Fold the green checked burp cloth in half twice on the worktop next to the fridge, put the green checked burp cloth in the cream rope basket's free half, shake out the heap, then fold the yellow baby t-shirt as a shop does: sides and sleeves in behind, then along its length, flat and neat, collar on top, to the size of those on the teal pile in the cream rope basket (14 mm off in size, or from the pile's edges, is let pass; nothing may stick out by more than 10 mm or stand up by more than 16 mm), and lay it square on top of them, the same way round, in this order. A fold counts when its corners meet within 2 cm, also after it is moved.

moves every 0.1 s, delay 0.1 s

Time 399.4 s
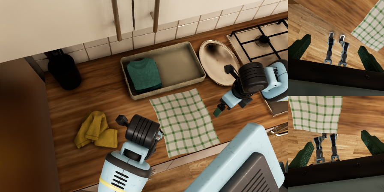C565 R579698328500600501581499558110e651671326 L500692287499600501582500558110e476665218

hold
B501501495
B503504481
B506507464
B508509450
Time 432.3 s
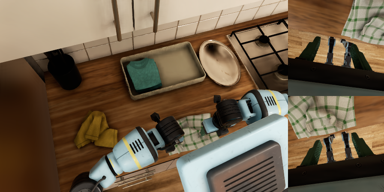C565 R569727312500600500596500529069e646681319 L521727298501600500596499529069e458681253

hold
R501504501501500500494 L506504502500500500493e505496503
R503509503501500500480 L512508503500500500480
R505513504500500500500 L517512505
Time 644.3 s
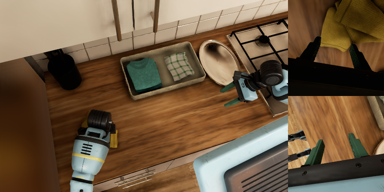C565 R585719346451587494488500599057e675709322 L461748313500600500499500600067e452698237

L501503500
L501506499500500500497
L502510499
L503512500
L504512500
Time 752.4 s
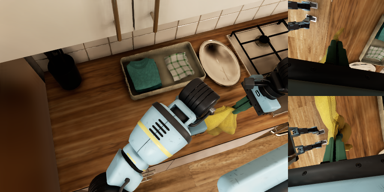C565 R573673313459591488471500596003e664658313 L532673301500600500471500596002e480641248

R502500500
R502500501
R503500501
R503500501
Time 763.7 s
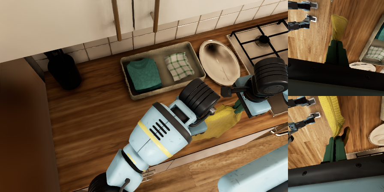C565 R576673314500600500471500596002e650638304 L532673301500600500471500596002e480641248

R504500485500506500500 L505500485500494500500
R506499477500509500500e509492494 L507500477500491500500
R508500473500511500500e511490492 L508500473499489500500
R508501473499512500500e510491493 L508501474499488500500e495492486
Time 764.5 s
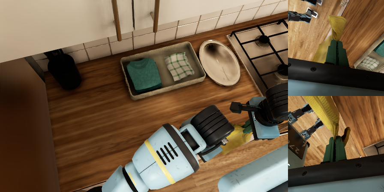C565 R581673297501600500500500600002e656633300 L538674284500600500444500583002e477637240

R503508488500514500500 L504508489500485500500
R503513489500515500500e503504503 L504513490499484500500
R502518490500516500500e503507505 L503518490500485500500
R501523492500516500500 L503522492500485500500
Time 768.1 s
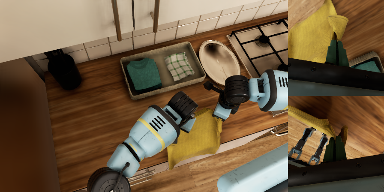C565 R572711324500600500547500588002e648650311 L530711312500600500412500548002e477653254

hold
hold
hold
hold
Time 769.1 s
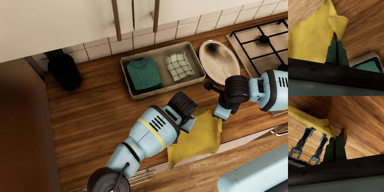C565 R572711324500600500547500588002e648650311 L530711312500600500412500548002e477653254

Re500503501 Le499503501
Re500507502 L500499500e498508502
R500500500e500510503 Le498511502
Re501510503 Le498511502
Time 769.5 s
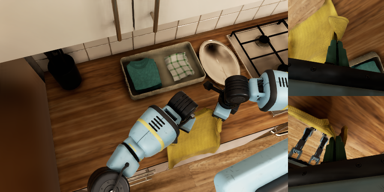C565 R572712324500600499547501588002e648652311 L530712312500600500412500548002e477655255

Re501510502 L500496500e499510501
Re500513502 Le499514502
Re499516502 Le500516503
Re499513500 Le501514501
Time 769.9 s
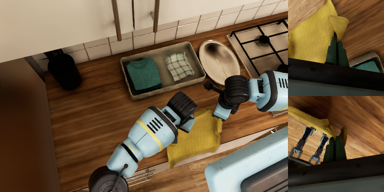C565 R572711324500600499547501588002e648657313 L530711312500600500412500548002e476660256

Re499514500 L500499500e501514502
R500500499e498513500 L500500500e501513502
Re498511500 Le502511501
R500501501e498510500 L500501500e502510501
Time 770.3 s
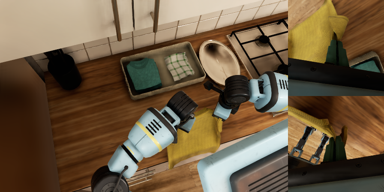C565 R572711324500600500547500588002e648663313 L530711312500600500412500548002e476667256

Re498509500 Le502509501
hold
R500501500e499504500 L500501500e501504501
hold
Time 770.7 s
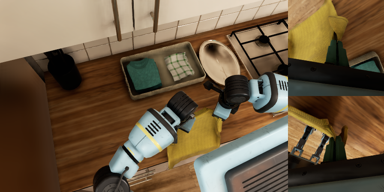C565 R572711325500600500547500588002e648667313 L530711312500600500412500548002e477670256

R500502500
hold
hold
hold
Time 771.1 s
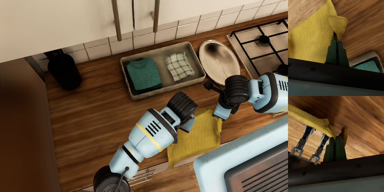C565 R572711324500600500547500588002e648668313 L530711312500600500412500548002e477671256

hold
hold
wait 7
R499499502500503500500 L499499503500497500500
R498498505500507500500 L499498506500493500500
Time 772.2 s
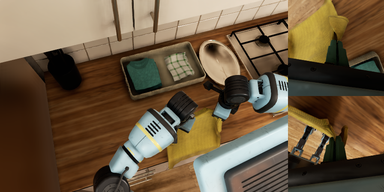C565 R572711325500600500547500588002e648668313 L530711312500600500412500547002e477671256

R497498507500510499500 L499498508499490500500
R496499508500511500500 L499498509500489501500
R495499509500512500500 L498499510500488501500
R496500509500512500500 L498500509500488500500
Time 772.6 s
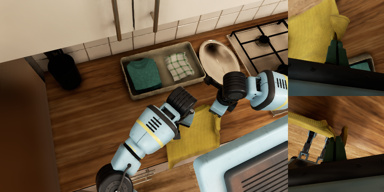C565 R570710328500600500560500580002e645667312 L529710315500600500406500533002e479670258

R496504508501511500500 L499504509500489500500
R496508508501511500500 L499508509500489500500
R496511508500511500500 L499511508500489500500
R497514507500510500500e496502501 L499514508500490500500
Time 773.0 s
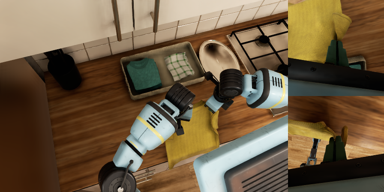C565 R568713331500600500573500568002e643668313 L528713319500600499401500517002e481670260

R497516507500510500500e496502501 L499517508500490500500
R496516507500510500500 L499517508500490500500
R496516507500509500500 L499516508500491501500
R497516507500507500500 L499515508500493501500
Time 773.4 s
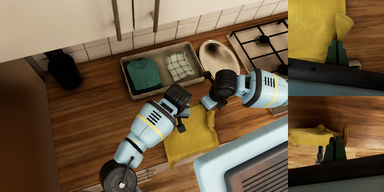C565 R567720334500600500582500557002e641670313 L528720323500600499400500502002e481673262

R497514508500504500500 L499514508500496500500
R497513509 L498513509
R496513509 L498512509
R496512508 L498513509
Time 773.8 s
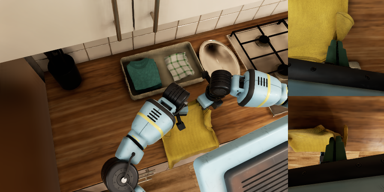C565 R565726338500600500585500553002e639673315 L527726327500600499400500497002e482676264

R497512508 L498513509e503503504
R497512509 L498512509
R497512510 L498511509
R497512510 L498512510
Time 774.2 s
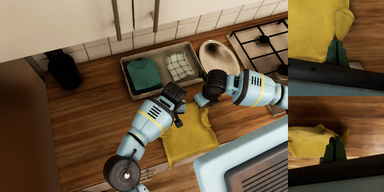C565 R564731342500600500585500553002e637677317 L526731331500600499400500497002e483678267

R497511508 L498511510
R497510507e494502500 L498509508
R498507506e495501500 L499507505
R498504504 L499505503
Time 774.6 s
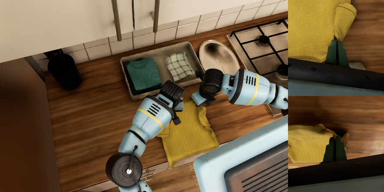C565 R562736345501600499585500553002e635679318 L526736335500600499400500497002e484680269

hold
L500501501
hold
hold
hold
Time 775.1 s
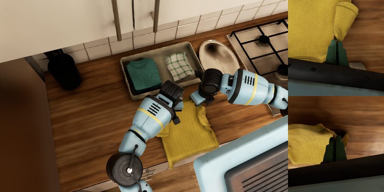C565 R562736346500600500585500553002e634680318 L525737335500600499400500497002e485681270

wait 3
R497501500 L497501500
R493502500 L494502500
R489504500 L492504501501500500500
R487505501501500500500 L491505501
R487506501 L490506501
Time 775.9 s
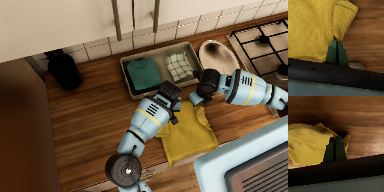C565 R560737346500600499585500553002e631681318 L524737335500600499400500497002e483682269

R488506501 L490506501
R489507502 L490507502
R488508502 L490508502
R489509503 L490509503
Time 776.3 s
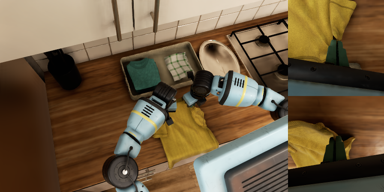C565 R554740347500600500585500553002e625684317 L519740336500600500400500497002e481684268

R489510503 L490510503
R492511504 L492510504500501500500
R495511504501498500500 L494510505500502500500
R497510506501495500500 L496511506500505500500
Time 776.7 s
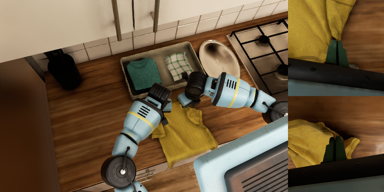C565 R549744348500600500585500553002e620687317 L515744337500600500400500498002e480686269

R498511507500492500500 L496511506500508500500
R499510507500492500500 L496510506500509500500
R500509506500493500500 L497508506501507500500
R500507505500494500500 L498507504501505500500
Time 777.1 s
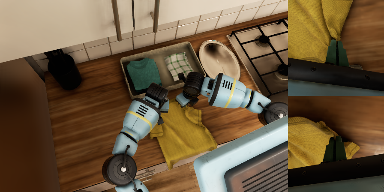C565 R548749351500600501579499561002e618691317 L513749340500600500400500508002e480689270

R500504504500496500500 L499505503500504500500
R500502502500498500500
L500500501500501500500
hold
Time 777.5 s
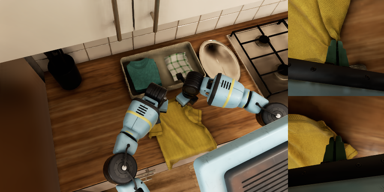C565 R548751353500600500575500566002e617693317 L512751341500600500401500514002e481691271

hold
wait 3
R501501501500497500500 L501501500500503500500
R503502502500493500500e503498500 L501502501500506500500
R504502503500490500500 L502503502500509500500
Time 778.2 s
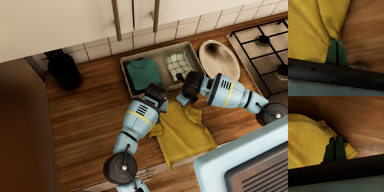C565 R549751353500600501574500567002e617693317 L512751342500600500401500516002e481691271

R505502503500488500500 L502503502500512500500
R505503503500488500500 L502503502500513500500
R505503504499487500500 L501503503500513500500
R505503504499487500500 L501503503500513500500
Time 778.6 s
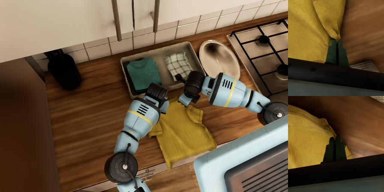C565 R551752354500600501562500579002e619694318 L513753342500600500405500532002e481693272

R505503504500487500500 L501503502500512500500
R504503503500487500500 L501503502500512500500
R504503503500487500500 L501502503500513500500
R504503503500487500500 L501503503500513500500
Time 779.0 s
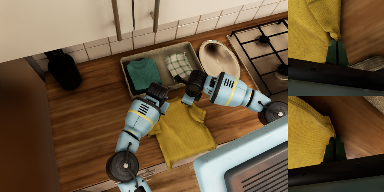C565 R553754356500600500545500589002e621695319 L514754344500600500413500549002e482694273

R504503503500487500500 L501503502500513500500
R504503503500488500500e503498500 L500503502500513500500
R504502504500488500500 L500502503500513499500
R504502504500487500500 L500502503500512499500
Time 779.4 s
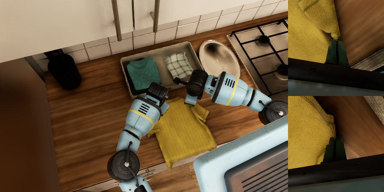C565 R554755357500600500527500596002e622696320 L514755345500600500425500566002e483696274

R504503504500487500500 L501503503500512500500
R504503504500487500500 L501503503500513500500e504498502
R503502504500487500500 L500502503500513500500
R503502504500488500500 L499501503500513500500
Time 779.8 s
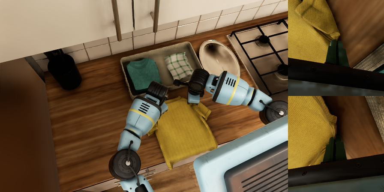C565 R556756359500600500507500600002e623697320 L514756346500600500439500579002e484696275

R502502504500488500500 L499503503500513500500
R502502504500487500500 L499503503500513500500
R501502504500487500500 L499502503500512500500
R501502505500489500500 L498501504500511500500
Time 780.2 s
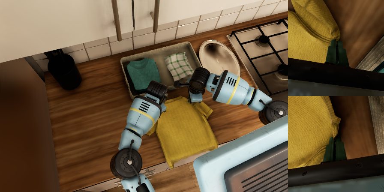C565 R557757360500600500488500599002e623699321 L514757347500600500455500589002e485697276

R500502505500490500500 L498501505500510500500
R499501505500492500500 L498501504500507500500
R499501503501495500500 L498501503501505500500
R500501502
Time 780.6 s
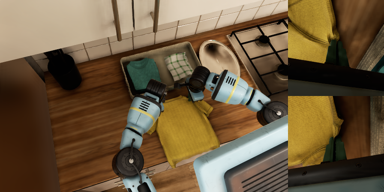C565 R557757362500600499473501596002e622700321 L513757349500600500469500595002e486698277

R501501501500499500500 L499501500500501500500
hold
hold
hold
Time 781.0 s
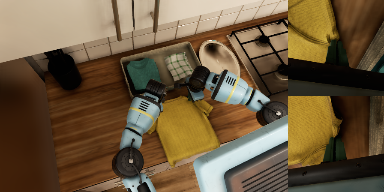C565 R557757363500600500471500596002e622700321 L513758349500600500471500596002e486699277

hold
hold
hold
hold
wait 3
